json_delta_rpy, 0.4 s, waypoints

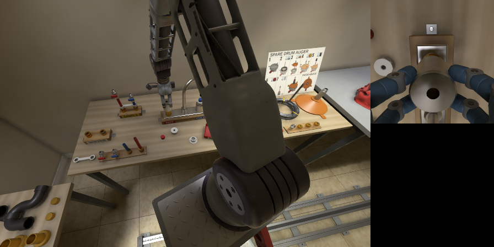R 754 -16 146, 0 -1 -100, 96 -29 0, 34, tips 18 -24 146, 18 26 146, -18 25 146, -18 -24 146. Base. Head -28 54. Camera 199 156 721, 53 -27 -81, -46 -89 0

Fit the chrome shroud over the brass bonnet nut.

{"arm": {"position": {"x": 0.1, "y": 0.0, "z": -11.0}, "grip": 0.15, "thumb": {"thumb_x": -0.3, "thumb_y": 12.9, "thumb_z": -4.3}, "index": {"index_x": 0.0, "index_y": -18.8, "index_z": -5.8}, "middle": {"middle_x": 0.0, "middle_y": -18.8, "middle_z": -6.4}, "ring": {"ring_x": 0.0, "ring_y": 18.4, "ring_z": -6.3}}, "base": {"forward": 0.0, "left": 0.1, "turn_left": 0.0}, "head": {"pan": -0.1, "tilt": 0.0}}
